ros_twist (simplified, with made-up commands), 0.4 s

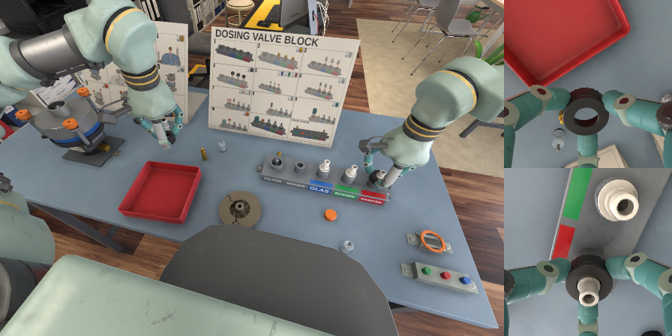R 466 -218 69, 0 0 -100, 98 -22 0, 32, tips 0 -24 145, 22 12 145, -20 11 146. L 409 320 134, 5 10 -99, -7 99 9, 32, tips 0 22 146, 22 -12 146, -21 -12 146. Base. Head 14 52. Camera 98 19 489, 59 15 -79, 25 -97 0

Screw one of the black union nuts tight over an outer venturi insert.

right_twist: {linear: {x: -0.001, y: 0.000, z: 0.000}, angular: {x: 0.01, y: -0.01, z: -2.15}}
right_gripper: {position: 0.017}
right_thumb: {thumb_x: 0.000, thumb_y: 0.004, thumb_z: -0.002}
right_index: {index_x: -0.002, index_y: 0.001, index_z: 0.000}
right_middle: {middle_x: 0.000, middle_y: 0.000, middle_z: 0.000}
left_twist: {linear: {x: 0.000, y: 0.000, z: 0.000}, angular: {x: 0.00, y: 0.00, z: 0.00}}
left_gripper: {position: 0.017}
left_thumb: {thumb_x: 0.000, thumb_y: 0.000, thumb_z: 0.000}
left_index: {index_x: 0.000, index_y: 0.000, index_z: 0.000}
left_middle: {middle_x: 0.000, middle_y: 0.000, middle_z: 0.000}
cmd_vel: {linear: {x: 0.000, y: 0.000}, angular: {z: 0.000}}
head: {pan: 0.00, tilt: 0.00}
